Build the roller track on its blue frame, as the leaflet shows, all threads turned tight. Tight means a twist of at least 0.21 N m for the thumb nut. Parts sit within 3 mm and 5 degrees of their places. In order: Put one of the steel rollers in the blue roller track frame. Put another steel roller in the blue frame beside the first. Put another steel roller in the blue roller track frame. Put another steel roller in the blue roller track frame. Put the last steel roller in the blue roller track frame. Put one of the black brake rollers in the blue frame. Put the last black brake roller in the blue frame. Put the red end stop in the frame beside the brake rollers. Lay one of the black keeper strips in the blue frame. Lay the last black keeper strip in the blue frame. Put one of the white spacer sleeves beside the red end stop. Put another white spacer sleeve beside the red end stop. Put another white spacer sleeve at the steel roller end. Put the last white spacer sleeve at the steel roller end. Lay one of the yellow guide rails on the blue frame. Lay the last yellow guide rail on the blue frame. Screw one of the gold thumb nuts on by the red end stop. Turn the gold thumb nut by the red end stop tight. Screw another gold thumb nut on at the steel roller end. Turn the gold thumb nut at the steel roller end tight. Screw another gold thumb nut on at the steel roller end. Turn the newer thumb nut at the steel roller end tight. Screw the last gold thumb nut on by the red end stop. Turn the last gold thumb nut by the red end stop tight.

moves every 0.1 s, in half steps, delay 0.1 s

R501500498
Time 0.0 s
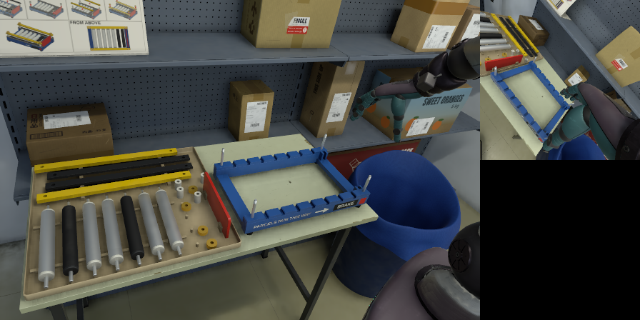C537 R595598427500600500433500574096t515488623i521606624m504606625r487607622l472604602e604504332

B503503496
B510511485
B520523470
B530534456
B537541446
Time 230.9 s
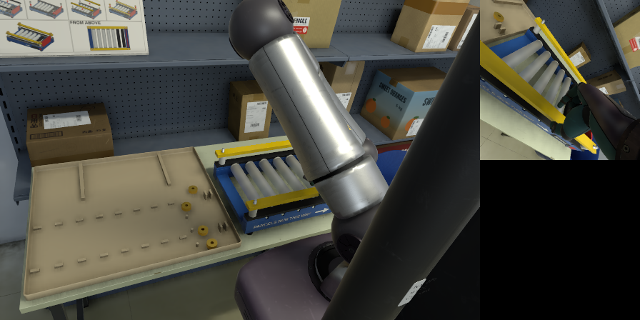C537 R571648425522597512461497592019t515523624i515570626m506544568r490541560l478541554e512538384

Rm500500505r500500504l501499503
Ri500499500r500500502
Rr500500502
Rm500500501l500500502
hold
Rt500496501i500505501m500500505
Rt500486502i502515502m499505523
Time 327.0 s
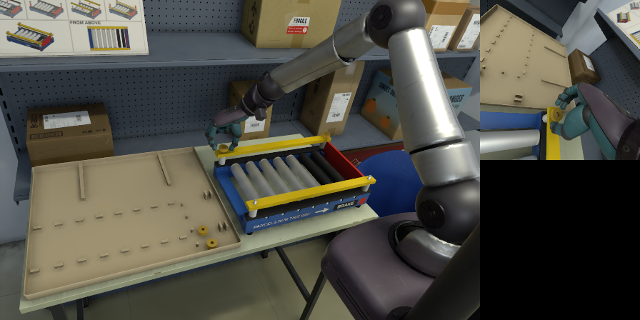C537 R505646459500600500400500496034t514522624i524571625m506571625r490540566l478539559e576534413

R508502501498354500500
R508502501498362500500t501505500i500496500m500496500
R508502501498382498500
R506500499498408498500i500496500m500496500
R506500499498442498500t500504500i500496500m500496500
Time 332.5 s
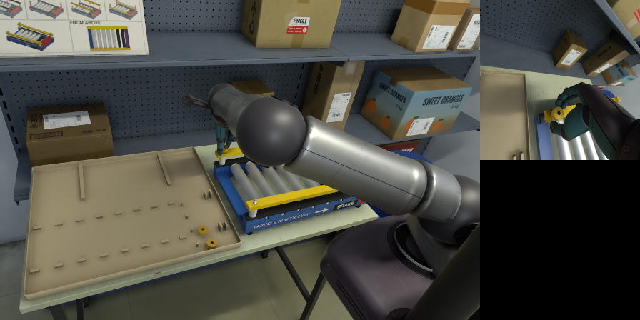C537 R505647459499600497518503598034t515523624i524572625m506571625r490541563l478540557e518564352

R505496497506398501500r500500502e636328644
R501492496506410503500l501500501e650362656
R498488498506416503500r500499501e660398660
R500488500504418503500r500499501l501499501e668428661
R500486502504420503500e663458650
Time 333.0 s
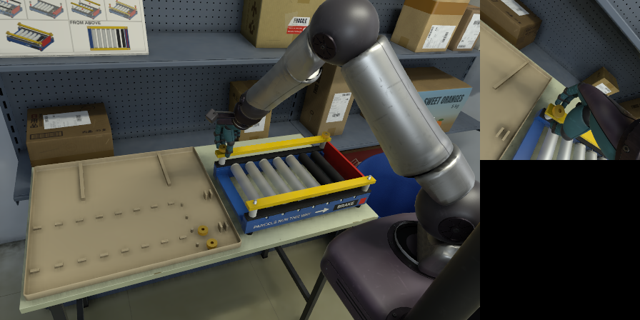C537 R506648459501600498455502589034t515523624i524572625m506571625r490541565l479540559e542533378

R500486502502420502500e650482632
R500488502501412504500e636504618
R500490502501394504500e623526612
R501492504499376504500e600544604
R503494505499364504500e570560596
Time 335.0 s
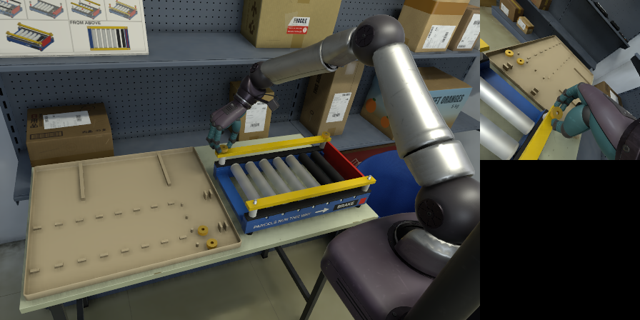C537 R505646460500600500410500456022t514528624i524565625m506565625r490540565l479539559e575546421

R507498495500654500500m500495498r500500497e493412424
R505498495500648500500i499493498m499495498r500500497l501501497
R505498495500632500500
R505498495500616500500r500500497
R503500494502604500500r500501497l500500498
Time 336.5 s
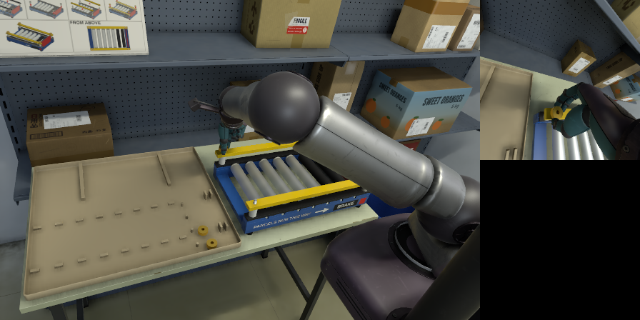C537 R506647459499600498509503600019t515530624i524565625m506563624r490542556l478541551e521555355

R496496497503646496500
R498498498503650496500t504513497i499493498r500501500e489606589
R498498500503654496500
R500498500501654496500
R500498500499650496500
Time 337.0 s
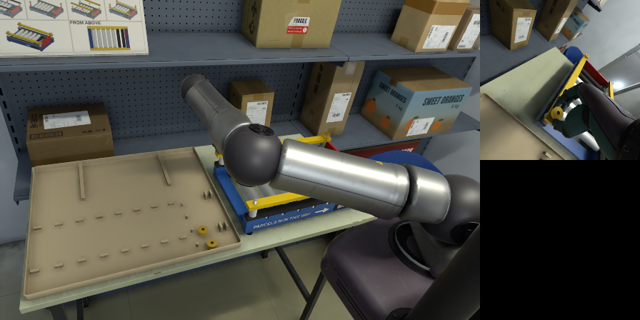C537 R505647459498600499590502543019t513530624i523564625m506564625r490543556l478542551e515581361

R502496500499612496500
R504496501499568496500
hold
hold
hold
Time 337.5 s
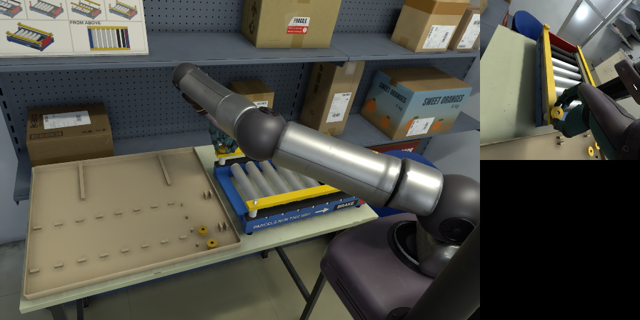C537 R505647459500600500599500486019t513530624i523565625m506564625r490543556l478542551e520585384

hold
R502498498
hold
hold
hold
R502498500500498500500t505511497m500495498
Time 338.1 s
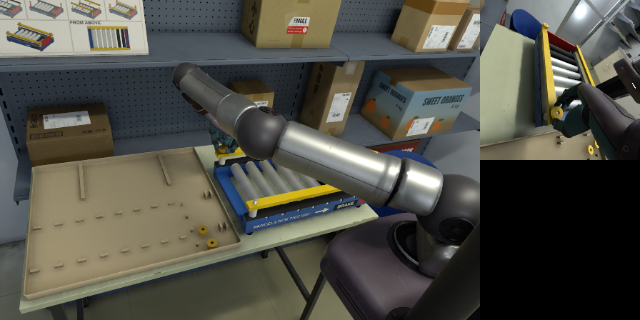C537 R505647459500600500599500484019t514530624i523565625m506564625r490543556l478542551e521585385

R502496500500492500500t502505499i500497499m500498499
R502498500500458500500t500499500i500501500m500501500
R502498500500418500500t500497500i500503500m500503500
R502498498500382500500t500496500i500505500m500504500e461482357
R503498494502364500500t501494500i500505500m500506500r500499502l500499501
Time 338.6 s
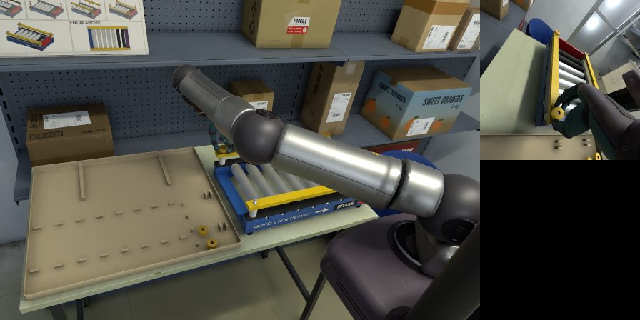C537 R505647460499600499600501508024t514528624i524567625m506567625r490543556l478542551e519584379

R505496495502356500500m501505500r500498506l501498505
R505494495502354498500r500499504l501499504
R507496495504354499500m501501500r500497504l500500505
R507498495504356499500r500498504l500499504e530374450
R507498495504362499500m500499500l501499504
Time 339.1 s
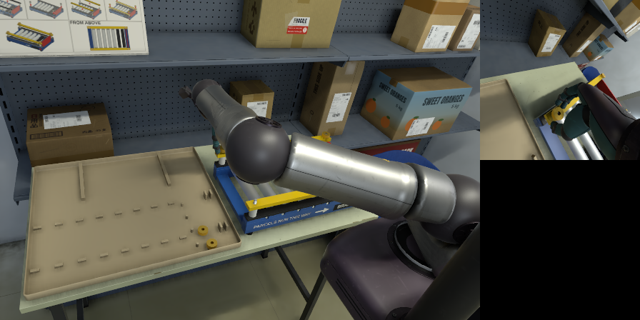C537 R505646460499600498553503585034t514523624i524572625m507572625r490540561l478540556e515574354

R507500495504368499500
R507498495504382501500r500500502
R505496497504398501500l500500501
R501490496504410503500r500501501e654364659
R496488497504416503500r500501501e664400662
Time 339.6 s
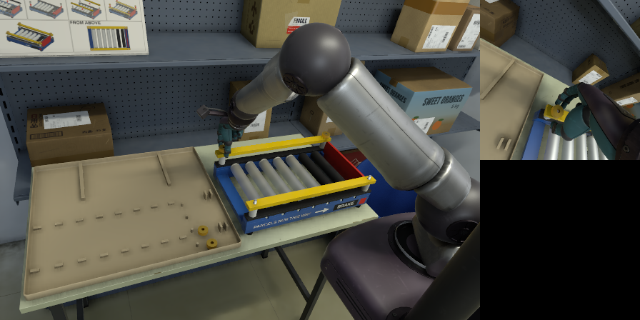C537 R507648459501600498475503597034t514522624i524572625m506571625r490539565l479539559e531541366

R498488500504418503500e670432661
R498486502504418503500e667462651
R499486504503420505500e654486633
R499488504501412504500e640508620
R500490502501394504500e625528612
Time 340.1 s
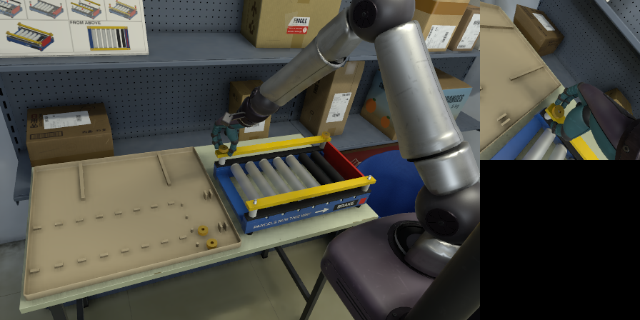C537 R506647459501600499429501571034t514522624i524572625m506571625r490540566l478539560e560528395

R499492504499376504500
R502494502499364504500
R503496505499358504500
R508498503498356502500
R508500501498354502500
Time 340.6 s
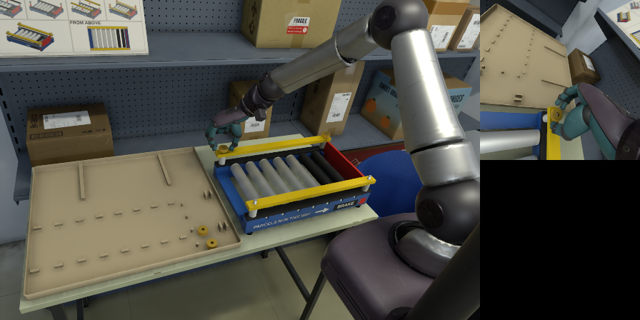C537 R505646459500600501400500496034t514522624i524572625m506571625r490540566l478539560e578535414

R508502501498354500500
R508502501498362500500t501504500i500495500m500495500e441614546
R508502499498382498500
R506502499498408498500i500495500m500495500
R507502497498440498500t500503501i500494500m500495500
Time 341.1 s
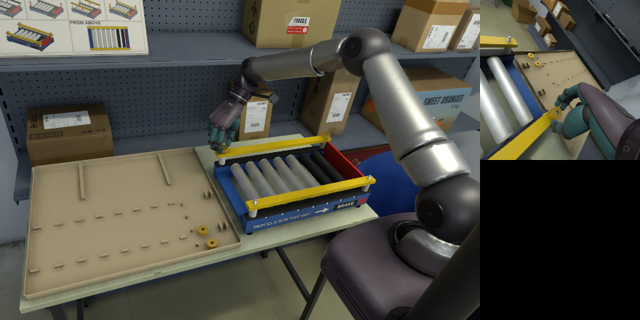C537 R505646460499600500441500419027t515526624i524568626m506567625r490540566l478539560e573554425

R506500499498484498500i500499499m500495500
R506500499500544498500t500503500i500500499m500501500
R506500499500596500500t500505500
R506498499500630500500t500503499i500499500m500498499
R505498497498646500500t501507498i499495499m500494498r500500499l501500499
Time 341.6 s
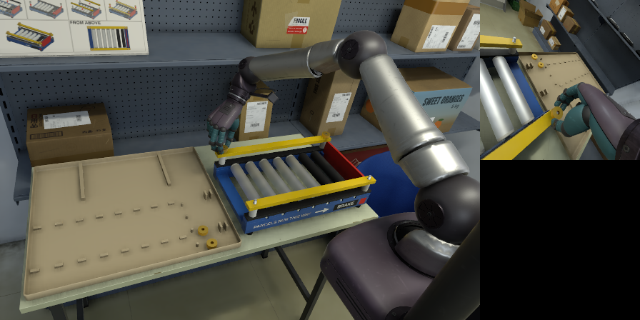C537 R505646460500600500434500425023t515529625i524567625m506566625r490540566l478539560e571556425

R505498495498654500500t502512497i499493499m500492498r500500497l501500497e539392441
R507498495498656500500t503515496i499493499m499493498
R507498495500656500500i499495499r500500497
R507498495500650500500t504516495r500500497l501500497
R505500495500634500500m500495498
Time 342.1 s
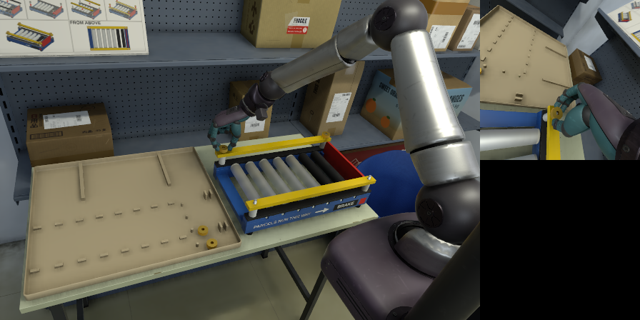C537 R505647460500600499401501514019t513529624i523564625m506563625r490540563l479539557e579536415

R505500495500618500500r500500497
R505500495500604500500t504514496i500494498r500501497l500500498
R503500494502594500500
R503500494502588500500e340516352
R501500494502584500500m500493498r500501498l500501498
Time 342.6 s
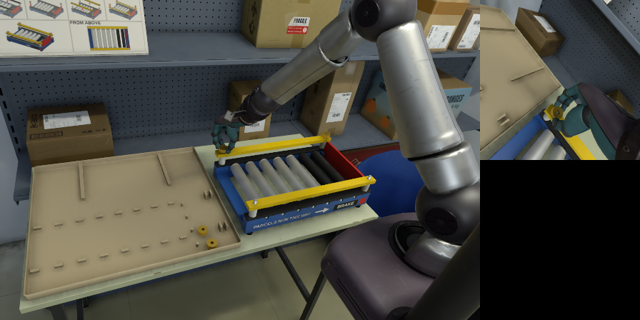C537 R506647459501600499436501577019t514531624i524565625m506564625r490541559l479539553e562528396

R501500496502584500500e332574329
R501498496502588500500
R498498498502594500500r499501499l500501499
R498496498502604500500
R496496497502618498500
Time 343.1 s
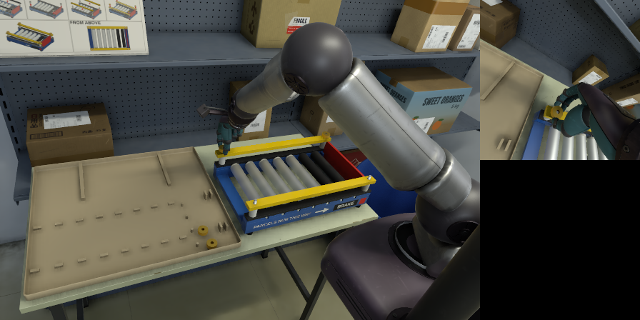C537 R506647459500600498487502599018t515531624i524566625m506563625r490542557l478541551e531541366

R494494497504630499500
R494496499504642499500
R496496499504650499500
R498498502505654497500
R498498502503656496500e507578641
